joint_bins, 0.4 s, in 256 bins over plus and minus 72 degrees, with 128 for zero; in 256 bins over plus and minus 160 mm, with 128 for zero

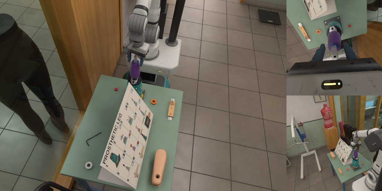R joints 3 -10 122 0 68 10, 382 -19 320, 0 -1 -100, -23 -97 1, 54. Torso joints 377. Base. Camera 1109 108 1105, -56 -5 -82, -19 98 6

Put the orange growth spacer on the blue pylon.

126 125 118 128 141 132 125 128 128 128 128
